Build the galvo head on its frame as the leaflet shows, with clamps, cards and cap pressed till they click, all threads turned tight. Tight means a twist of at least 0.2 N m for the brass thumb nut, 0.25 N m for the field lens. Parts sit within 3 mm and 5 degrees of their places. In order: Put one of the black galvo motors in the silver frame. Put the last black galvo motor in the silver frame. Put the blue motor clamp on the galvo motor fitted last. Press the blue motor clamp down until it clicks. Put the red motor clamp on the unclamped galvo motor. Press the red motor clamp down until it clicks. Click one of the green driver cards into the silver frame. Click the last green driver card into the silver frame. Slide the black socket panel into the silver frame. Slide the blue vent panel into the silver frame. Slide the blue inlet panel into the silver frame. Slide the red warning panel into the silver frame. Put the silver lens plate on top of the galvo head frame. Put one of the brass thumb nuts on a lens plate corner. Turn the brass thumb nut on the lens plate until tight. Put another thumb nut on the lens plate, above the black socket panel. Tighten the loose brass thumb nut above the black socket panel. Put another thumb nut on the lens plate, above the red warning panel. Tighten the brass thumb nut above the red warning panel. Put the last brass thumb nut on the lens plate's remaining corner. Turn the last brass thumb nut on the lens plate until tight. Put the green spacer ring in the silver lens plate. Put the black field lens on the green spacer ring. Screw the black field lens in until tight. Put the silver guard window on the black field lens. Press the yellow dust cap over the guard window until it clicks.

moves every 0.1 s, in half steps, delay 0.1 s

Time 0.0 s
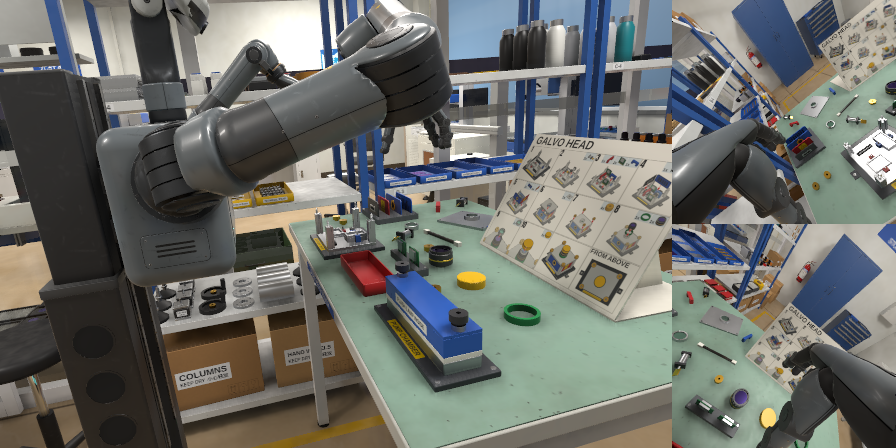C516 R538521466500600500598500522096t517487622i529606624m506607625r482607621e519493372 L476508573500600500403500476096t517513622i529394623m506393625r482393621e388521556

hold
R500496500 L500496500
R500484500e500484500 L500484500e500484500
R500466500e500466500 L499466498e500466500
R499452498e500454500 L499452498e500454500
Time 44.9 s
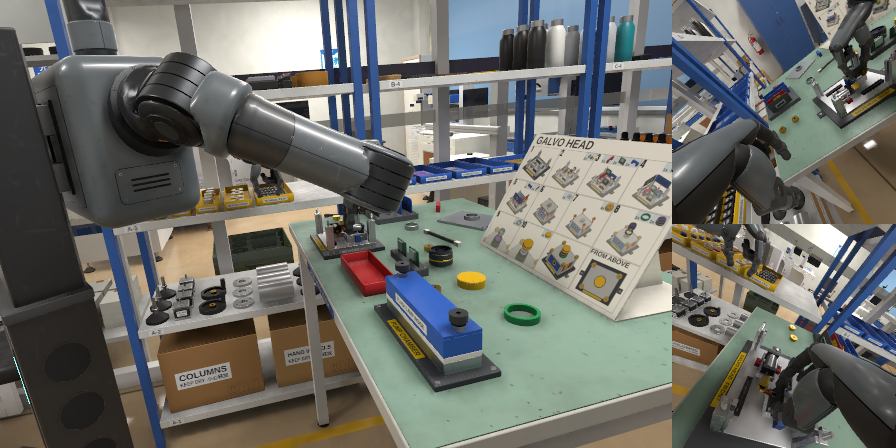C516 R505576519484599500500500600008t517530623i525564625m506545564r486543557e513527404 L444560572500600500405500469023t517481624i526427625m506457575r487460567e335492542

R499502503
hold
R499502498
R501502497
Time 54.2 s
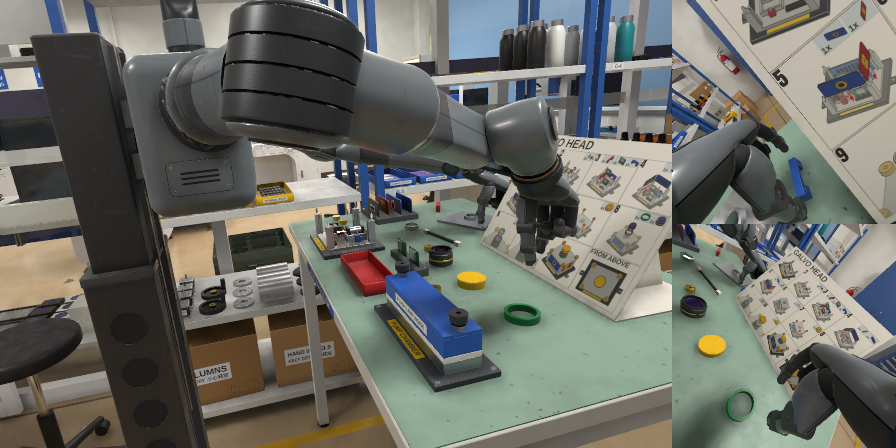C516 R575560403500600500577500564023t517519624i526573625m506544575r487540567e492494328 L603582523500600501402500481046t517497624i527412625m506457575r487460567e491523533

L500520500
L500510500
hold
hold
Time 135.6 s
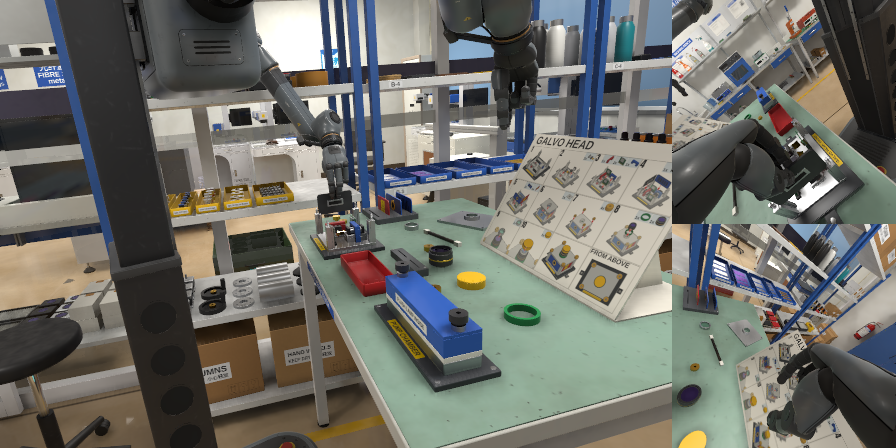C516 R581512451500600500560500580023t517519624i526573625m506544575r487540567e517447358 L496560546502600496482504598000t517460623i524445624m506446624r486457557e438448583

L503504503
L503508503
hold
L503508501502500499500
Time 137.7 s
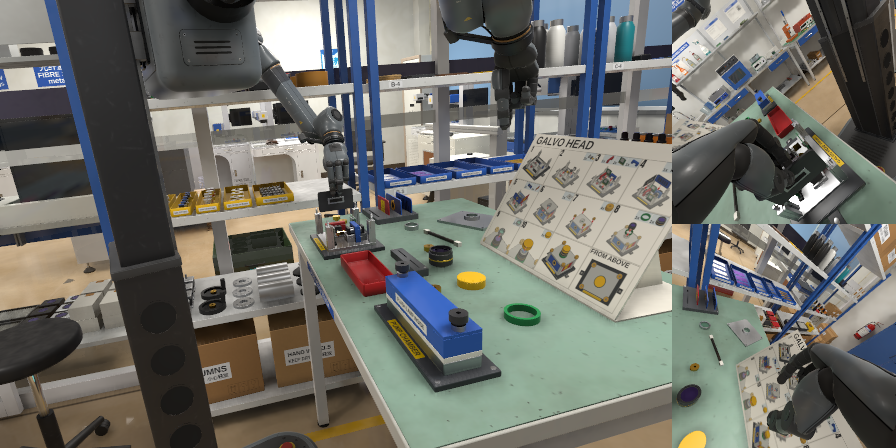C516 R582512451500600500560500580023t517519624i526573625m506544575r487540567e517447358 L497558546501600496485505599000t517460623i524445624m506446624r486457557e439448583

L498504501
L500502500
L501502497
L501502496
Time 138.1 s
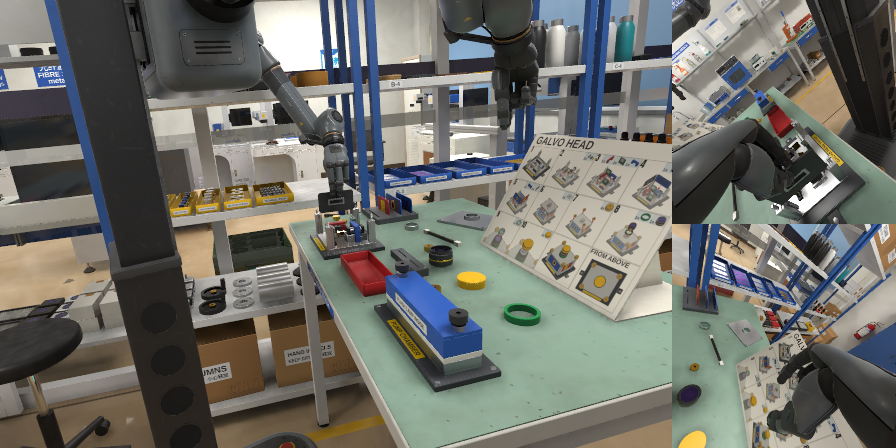C516 R581512451500600500560500580023t517519624i526573625m506544575r487540567e517447358 L497559546501600495485505599000t517460623i524445624m506446624r486457557e439448583

hold
hold
L499504503
hold
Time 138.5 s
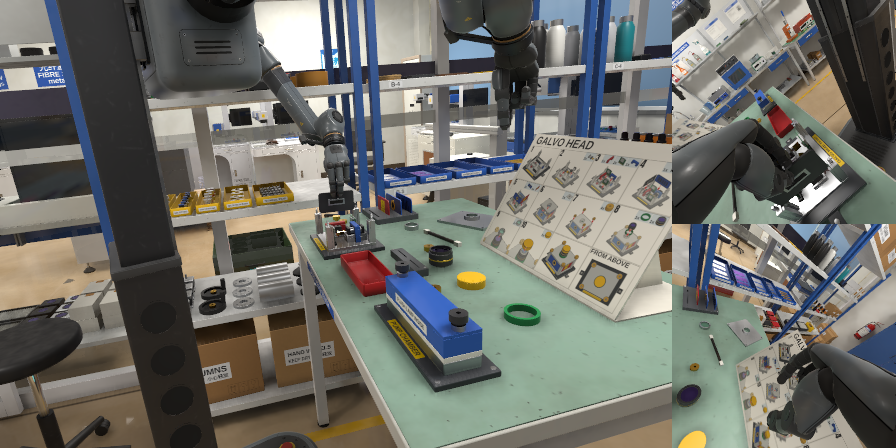C516 R582512451500600500560500580023t517519624i526573625m506544575r487540567e517447358 L497559545501600495485505599000t516460623i524445624m506446624r486457557e439448583

L501504502
L498504501
L496504499
L494504500
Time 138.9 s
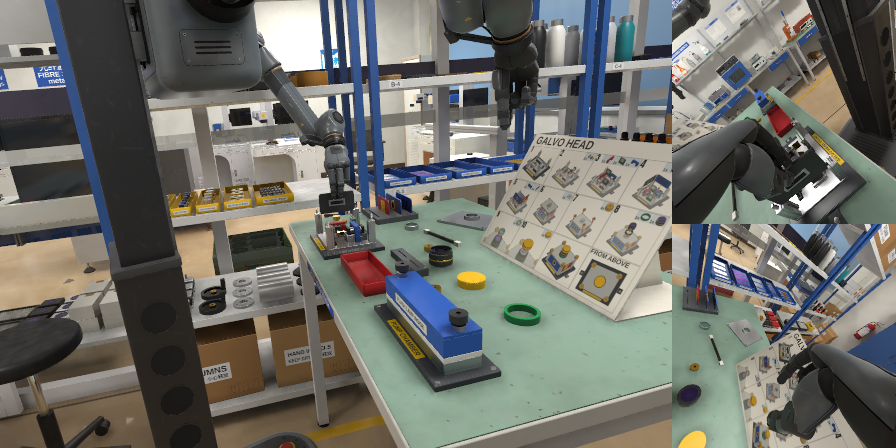C516 R582512451500600500560500580023t517519624i526573625m506544575r487540567e517447358 L497560546501600495485505599000t516460623i524445624m506446624r486457557e439449583

L493504498
hold
L494506500
L496508501
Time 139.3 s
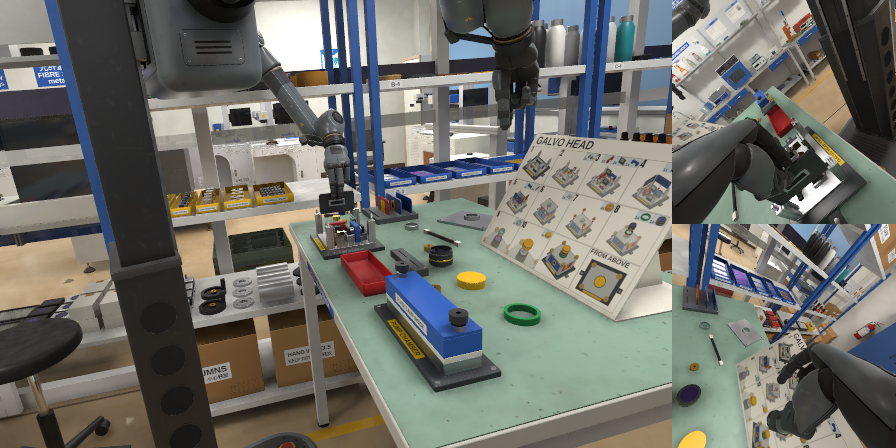C516 R582512451500600500560500580023t517519624i526573625m506544575r487540567e517447358 L497560545502600495485505599000t516460623i524445624m506446624r486457557e439449583

L496510501
hold
hold
hold
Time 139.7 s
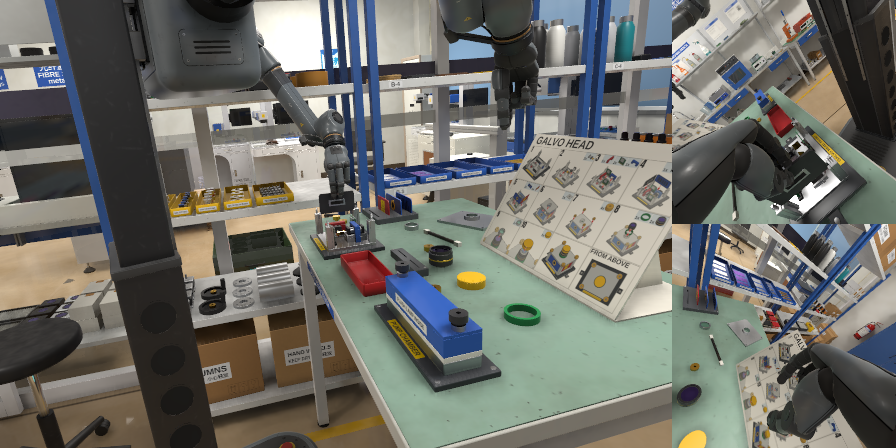C516 R581512451500600500560500580023t517519624i526573625m506544575r487540567e517447358 L497560545502600495485505599000t516459623i524445624m506446624r486457557e439449583

L496502501
L496496501
L496488499
L496484499
L500488500
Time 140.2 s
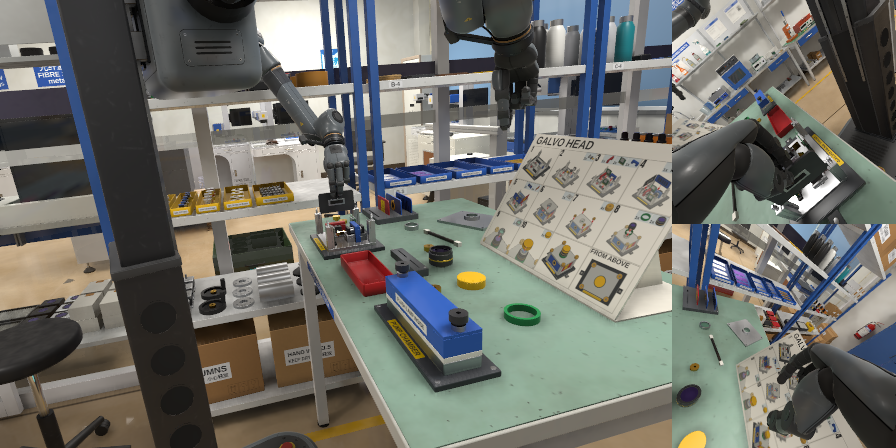C516 R582512451500600500560500580023t517519624i526573625m506544575r487540567e517447358 L497559545501600495485505599000t516460623i524445625m506446624r486457557e439448583

hold
hold
hold
hold
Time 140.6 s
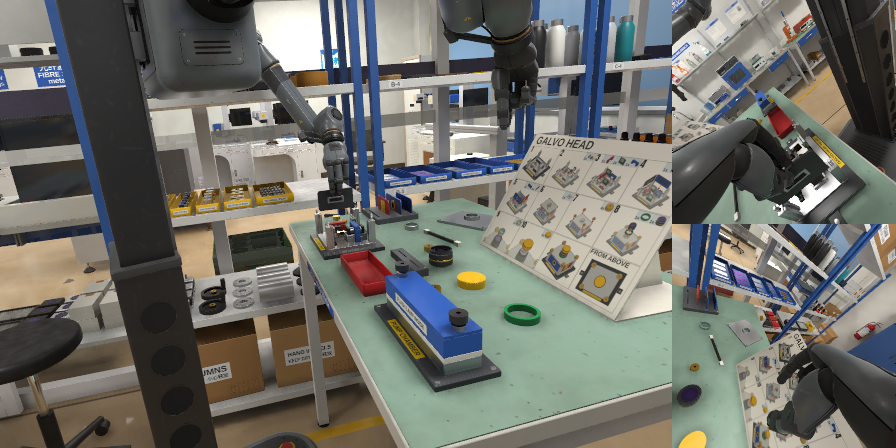C516 R581512451500600500560500580023t517519624i526573625m506544575r487540567e517447358 L497557545501600495485505599000t516460623i524445624m506446624r486457557e438447583

hold
L498502501497496499500
L496504501497492497500
L496506499497494499500
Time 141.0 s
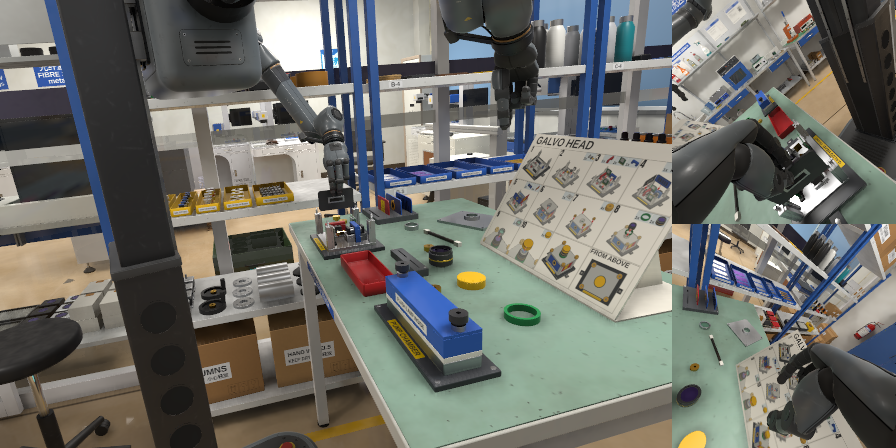C516 R582512451500600500560500580023t517519624i526573625m506544575r487540567e517447358 L497557546502600495484505599000t516460623i524445624m506446624r486457557e438448583

L499506498
Lt505474488i498519491
L500502500
L500502500
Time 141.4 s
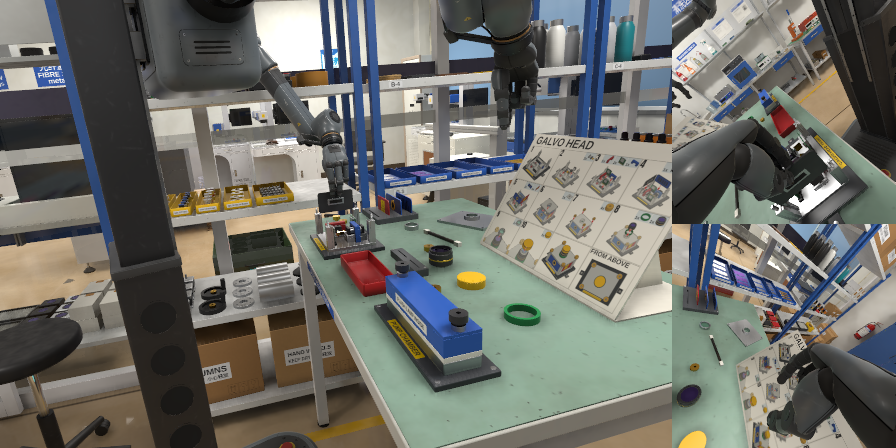C516 R581512451500600500560500580023t517519624i526573625m506544575r487540567e517447358 L496559545502600494482507598000t516460623i524445624m506446624r486457557e437449583

L499502503
hold
L499500503
L498502501
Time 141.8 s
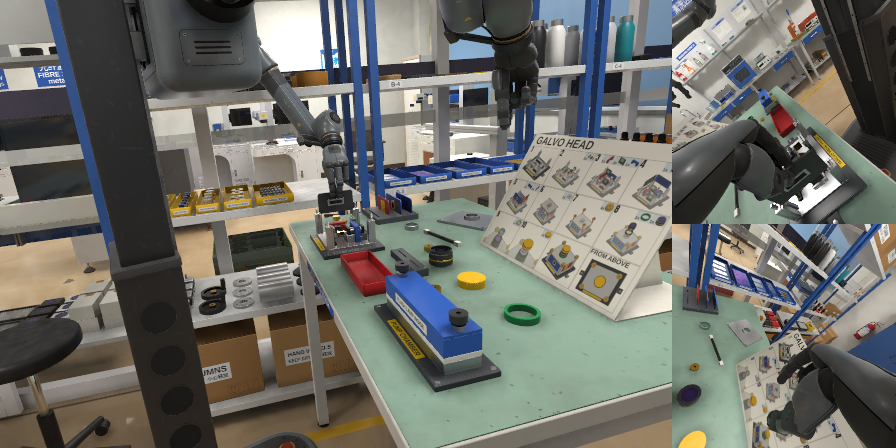C516 R581512451500600500560500580023t517519624i526573625m506544575r487540567e517447358 L496559546502600494482507598000t517460623i524445624m506446624r486457557e437449583

L499504498
L499504496
L497502499
L500500500
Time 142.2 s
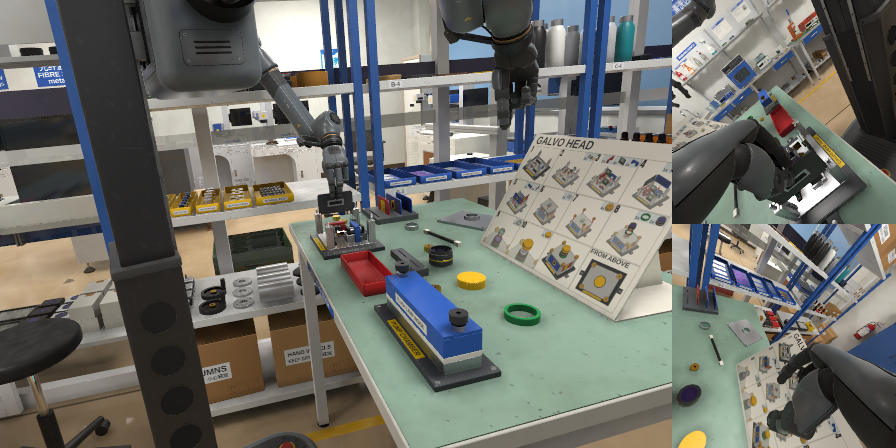C516 R582512451500600500560500580023t517519624i526573625m506544575r487540567e517447358 L496560546502600494482507598000t517460623i524445624m506446624r486457557e437449583

L502502499
L504502501
hold
hold
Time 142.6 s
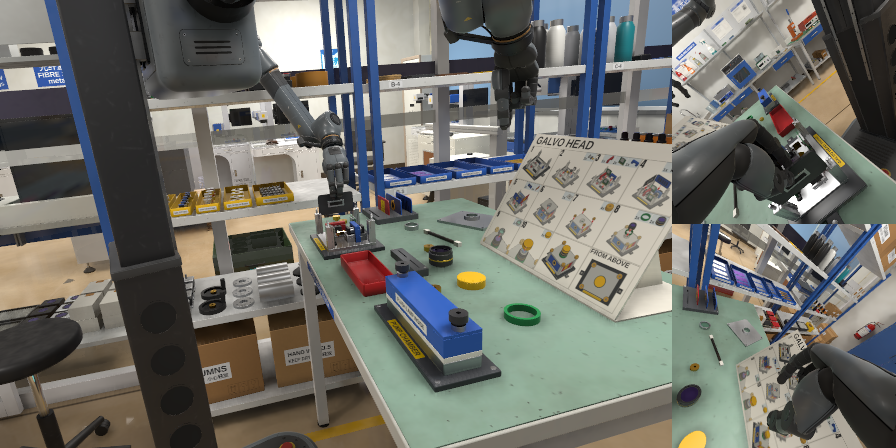C516 R581512451500600500560500580023t517519624i526573625m506544575r487540567e517447358 L496560545502600494482507598000t517460623i524445624m506446624r486457557e437450583

L500500500
L498504501
L497506499
hold
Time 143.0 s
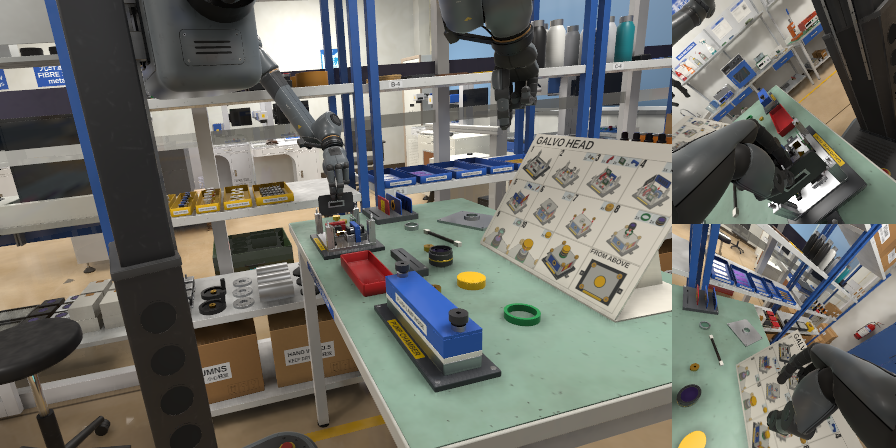C516 R581512451500600500560500580023t517519624i526573625m506544575r487540567e517447358 L496561546502600494482507598000t517460623i524445624m506446624r486457557e437450583

hold
hold
L498502501
L500506500
L500510500
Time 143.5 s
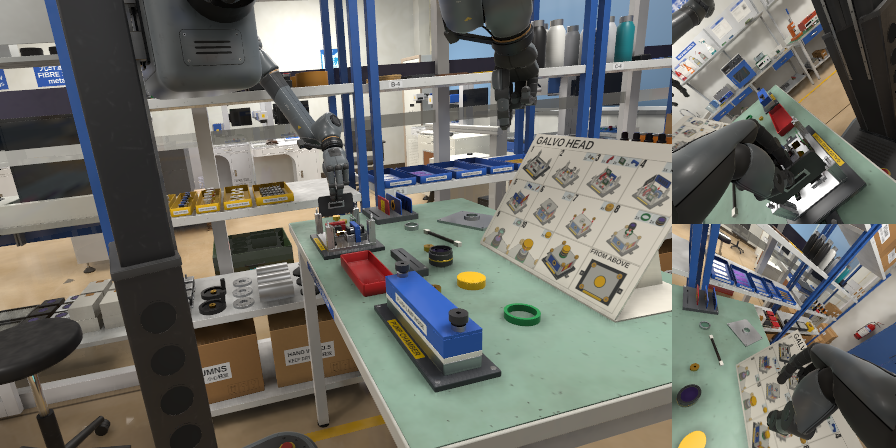C516 R582512451500600500560500580023t517519624i526573625m506544575r487540567e517447358 L496562546502600494482507598000t517460623i524445624m506446624r486457557e437451583

L499508498
L499504498
hold
hold
L500508500
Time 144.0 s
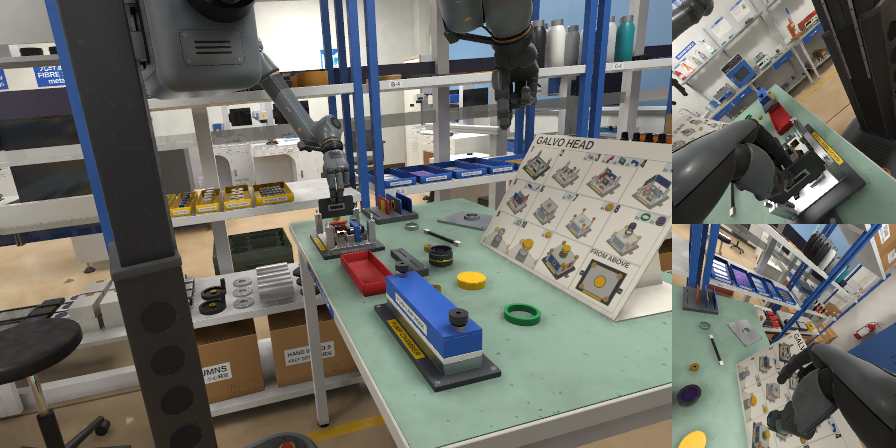C516 R582512451500600500560500580023t517519624i526573625m506544575r487540567e517447358 L496563545502600494482507598000t517460623i524445624m506446624r486457557e438452583

L500520500
L500536500
L498546501
L497542499
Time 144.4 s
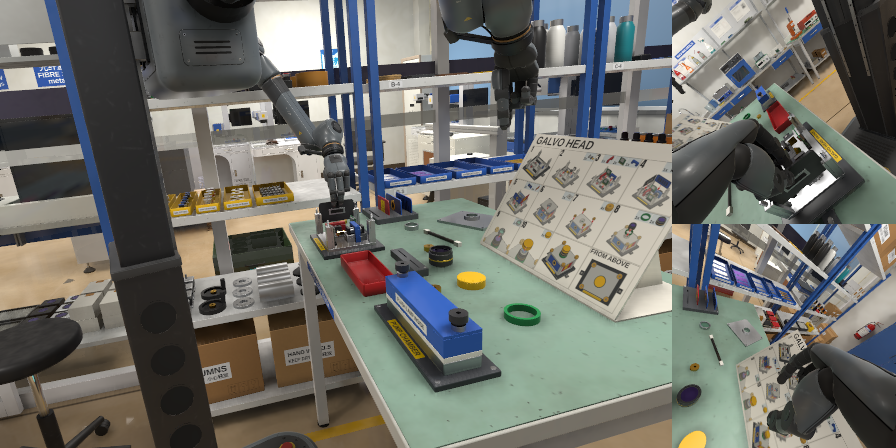C516 R581512451500600500560500580023t517519624i526573625m506544575r487540567e517447358 L496567545502600494482507598000t517460623i524445624m506446624r486457557e439455582

L499528498
L499514498
hold
hold
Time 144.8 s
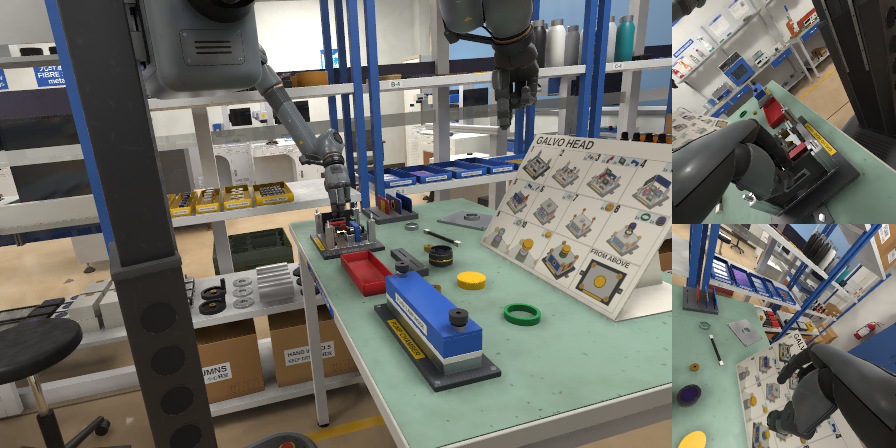C516 R582512451500600500560500580023t517519624i526573625m506544575r487540567e517447358 L496574545502600494482507598000t517460623i524446624m506446624r486457557e440460581

hold
L500500500t503479491i499514494m500510495
L500498500t501493497i500505498m500503498
Lt500501500i500499500m500499500
L500498500t500501500i500499500m500499500
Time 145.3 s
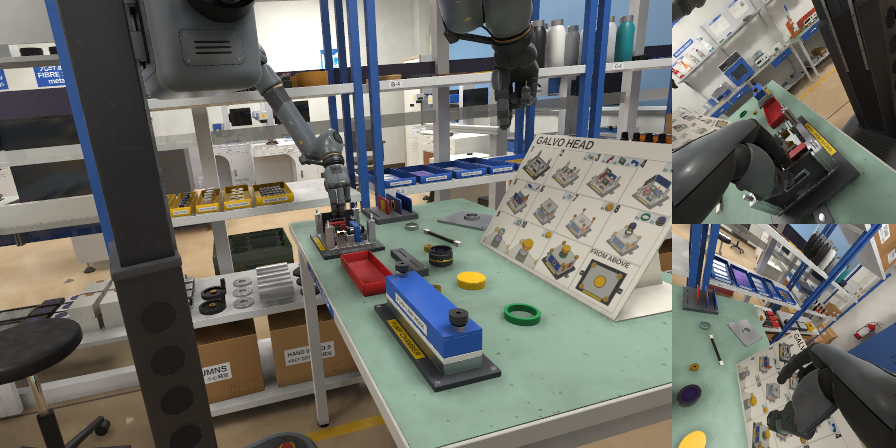C516 R581512451500600500560500580023t517519624i526573625m506544575r487540567e517447358 L496573545502600494482507598000t517461623i524445624m506446624r486457557e440460581

L500496500t500501500i500498500m500498500
L498496501t500502500i500498500m500498500
L498490501t500504500i500495500m500495500r500501501
L500482500t500505500r500501505
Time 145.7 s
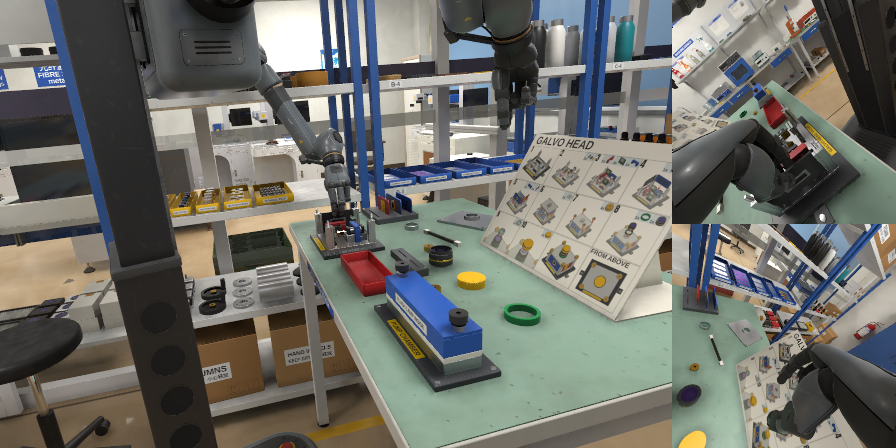C516 R581512451500600500560500580023t517519624i526573625m506544575r487540567e517447358 L496573545502600494482506598003t517463623i524443625m506444624r486457557e440460581

L500468500t500503500r500503507
L500460500r500502507
L500470500m500499500r500501505
Lr500500503e503488501
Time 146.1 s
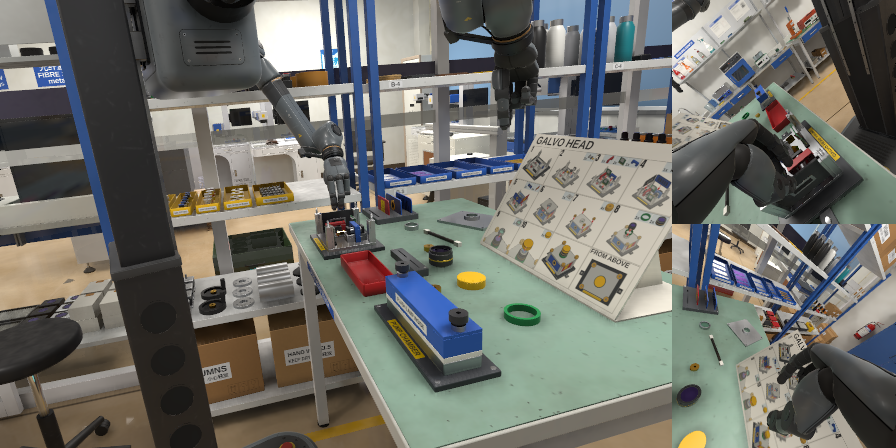C516 R582512451500600500560500580023t517519624i526573625m506544575r487540567e517447358 L496567545503600494482506598012t517467623i525439625m506439624r487460563e438455582

hold
hold
L516476510500492500500i500501500
L536458522501482502500
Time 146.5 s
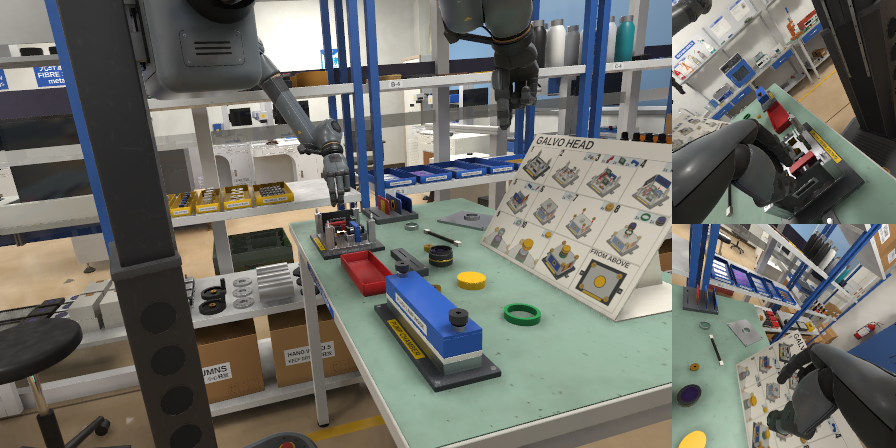C516 R582512451500600500560500580023t517519624i526573625m506544575r487540567e517447358 L496566545502600494482507598012t517467623i525439625m506439624r487460566e439454582

L564470537501468502500
L584496549501456502500
L595510556501452502500
L598510560503450501500
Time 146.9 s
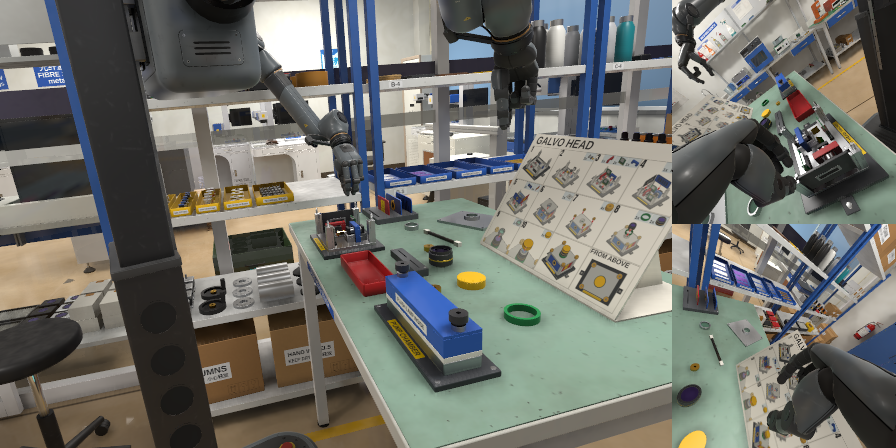C516 R581512451500600500560500580023t517519624i526573625m506544575r487540567e517447358 L506560551503600494465506593012t517467623i525439625m506439624r487460566e440452582

L591510558503448501500
L587508557503448501500
L578508555503448501500
L573508555505446503500
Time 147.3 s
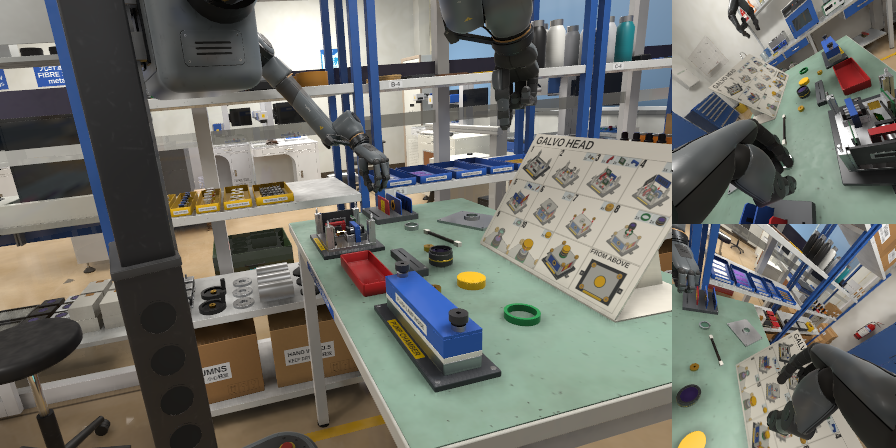C516 R582512451500600500560500580023t517519624i526573625m506544575r487540567e517447358 L528562565503600496430505571012t517467623i525439625m506439624r487460566e447458579

L565512553503444503500
L558512553503442501500
L548512552503442501500
L541510552503440503500
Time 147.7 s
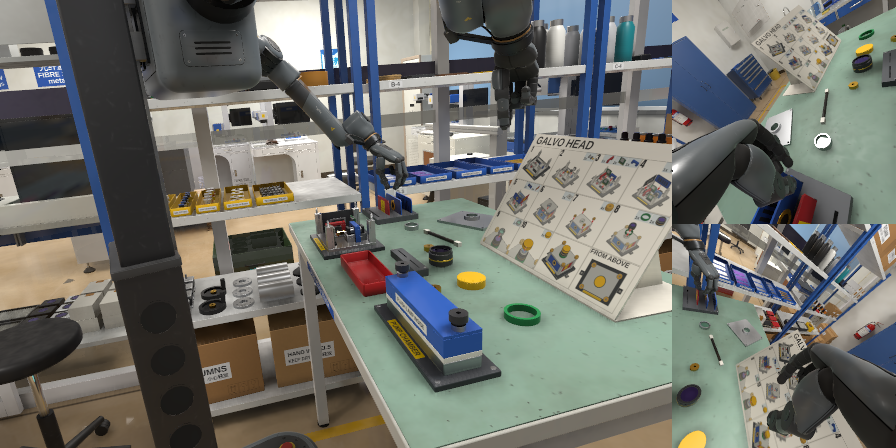C516 R582512451500600500560500580023t517519624i526573625m506544575r487540567e517447358 L542563577502600498407503537012t517467623i525439625m506439624r487460566e453462575

L535510552503438503500
L531510551503440503500
L521510542503450503500
L516506531503464501500
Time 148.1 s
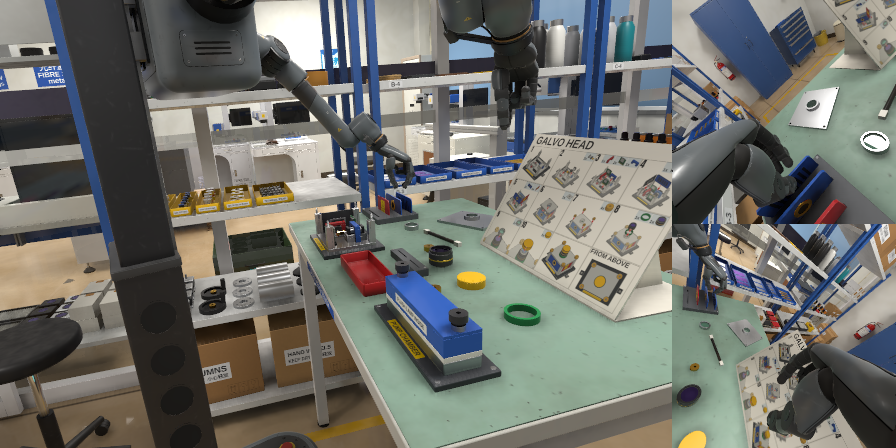C516 R581512451500600500560500580023t517519624i526573625m506544575r487540567e517447358 L550565588501600499400501494012t517467623i525439625m506439624r487460566e458462572

L509504516502480499500
L502502506
hold
hold
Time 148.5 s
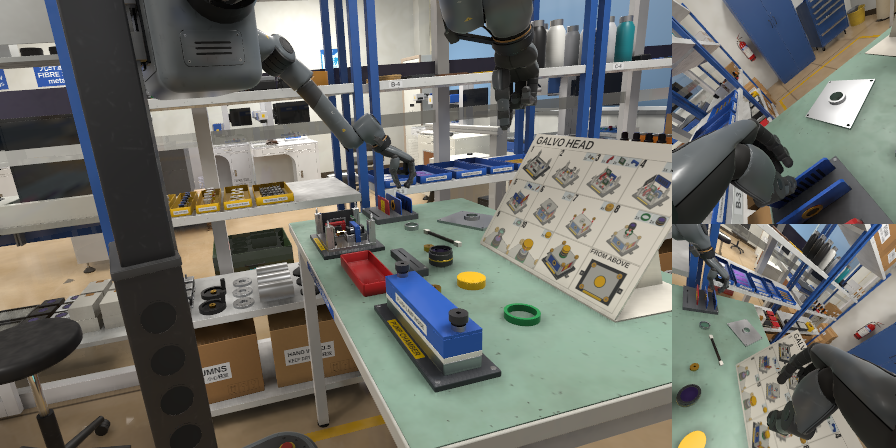C516 R582512451500600500560500580023t517519624i526573625m506544575r487540567e517447358 L553566592501600500403500477012t517467623i525439625m506439624r487460566e462462570

hold
hold
L499526504501500502500
L500548508503500501500
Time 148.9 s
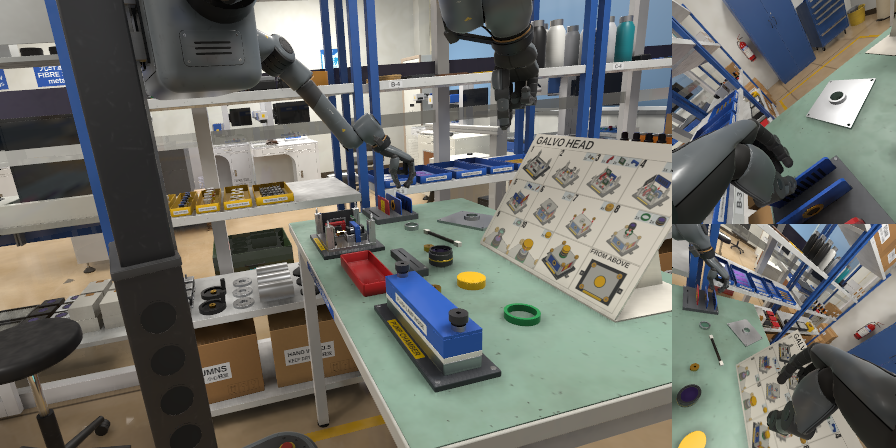C516 R582512451500600500560500580023t517519624i526573625m506544575r487540567e517447358 L553566593501600500403501477012t517467623i525439625m506439624r487460566e461462570

L500550506
L501534504
L500518500
L499506498
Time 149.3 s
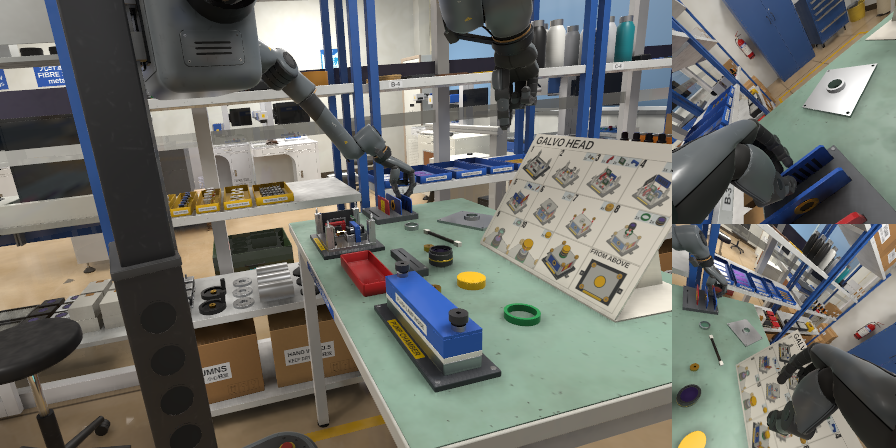C516 R582512451500600500560500580023t517519624i526573625m506544575r487540567e517447358 L553575594500600501403500477012t517467623i525439625m506439624r487460566e463472565

hold
hold
Lt500498500i500503500m500503500
Lt500496500i500505500m500505500
Li499505500
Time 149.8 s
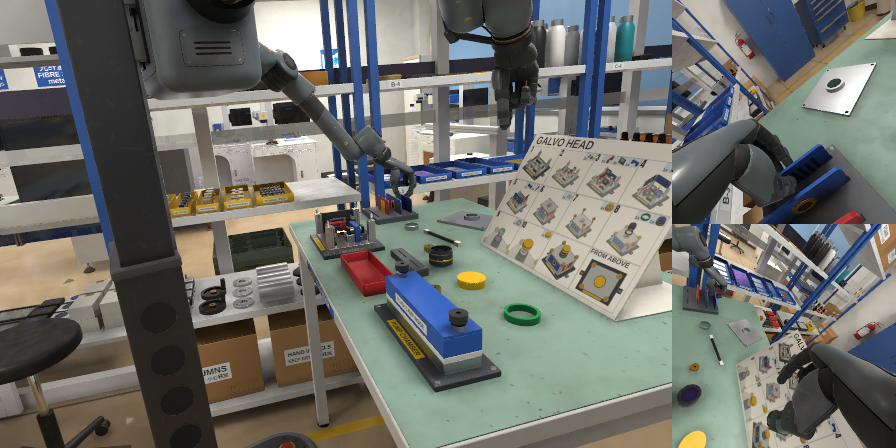C516 R581512451500600500560500580023t517519624i526573625m506544575r487540567e517447358 L552576594500600501403500477011t517467623i525440625m506439624r487460566e463473564

Lt500496500i499506500m500505500
Lt500497500i500505500m500505500
Lt500501500i500501499m500505500
Lt501494498i500504498m500502498
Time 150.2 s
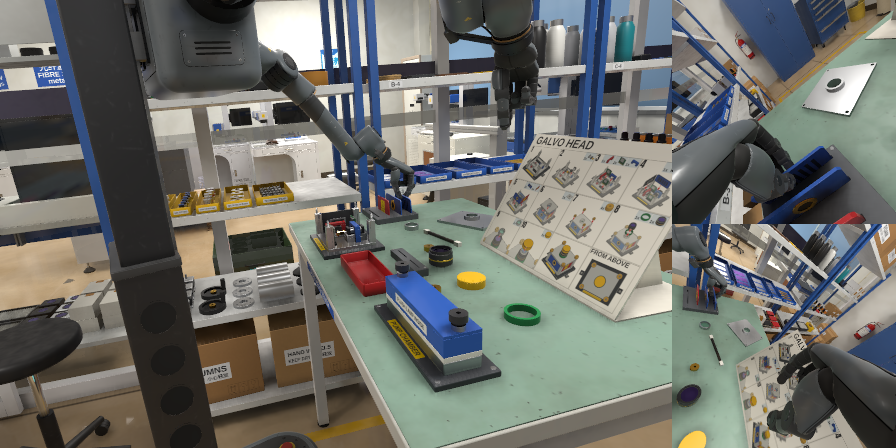C516 R581512451500600500560500580023t517519624i526573625m506544575r487540567e517447358 L553575594500600501403500477002t516464624i524445625m506445625r487460566e463473564

Lt503481493i499509496m500506496r500500498
Lt504470487i499514494m500511493r500500497
Lt504470486i499516493m500513493
Li499517493r500500497
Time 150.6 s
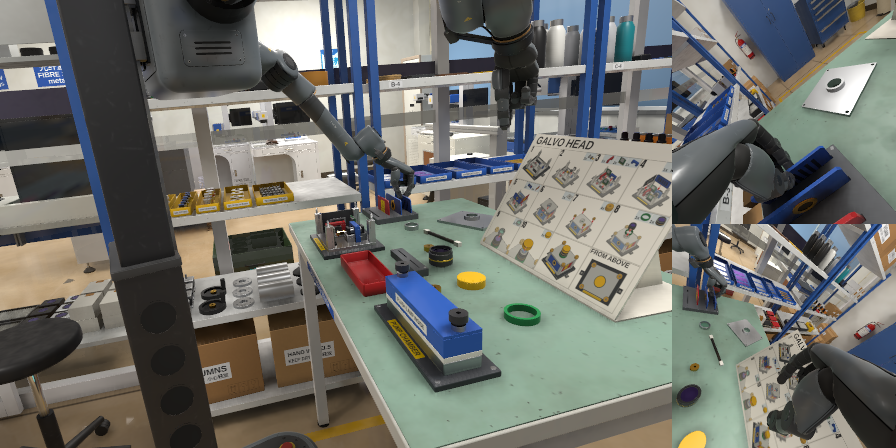C516 R582512451500600500560500580023t517519624i526573625m506544575r487540567e517447358 L553576594500600501403500477000t517462623i524446624m506446624r487460565e463473564

Lr500500497
hold
Lr500500497
hold
